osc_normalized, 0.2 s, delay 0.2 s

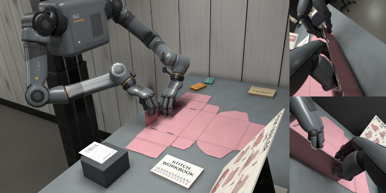R 472 -41 63, 22 2 -98, 98 3 22, 13, tips 16 33 123, 25 62 124, 6 62 125, -13 57 121. L 487 84 18, 1 -1 -100, -5 100 -1, 70, tips 17 -4 123, 28 -90 124, 6 -90 124, -16 -91 121. Base. Camera 1088 -875 627, -55 72 -43, 81 58 -8

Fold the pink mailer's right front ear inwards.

[0.009, 0.001, -0.007, 0.000, 0.000, 0.000, 0.78, 0.000, 0.000, 0.000, 0.000, 0.000, 0.000, 0.000, 0.000, 0.000, 0.000, 0.000, 0.000, 0.000, 0.000, 0.000, 0.000, 0.000, 0.000, -0.66, 0.000, 0.000, 0.000, 0.000, 0.000, 0.000, 0.000, 0.000, 0.000, 0.000, 0.000, 0.000, 0.000, 0.000, 0.000]
